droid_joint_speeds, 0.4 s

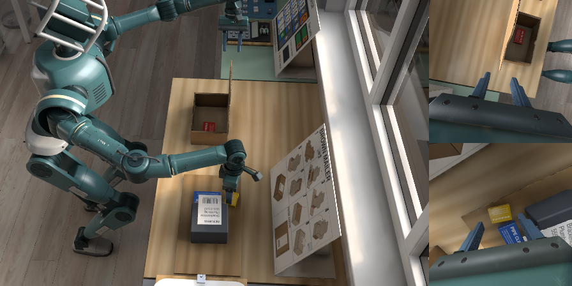R joints 84 35 -78 51 -99 94 -153, 609 -327 70, 0 0 -100, -19 -98 0, 74. L joints 95 30 -61 52 94 -108 -62, 588 219 249, 0 -36 -93, -100 -1 0, 44. Torso joints 266. Base. Camera 570 -1286 1417, -2 66 -75, 100 5 2

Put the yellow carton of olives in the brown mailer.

[-0.11, -0.01, -0.02, -0.02, -0.02, -0.12, -0.01, 0.33, 0.00, 0.00, 0.00, 0.00, 0.00, 0.00, 0.00, 0.60, 0.000, 0.000, 0.000, 0.000]
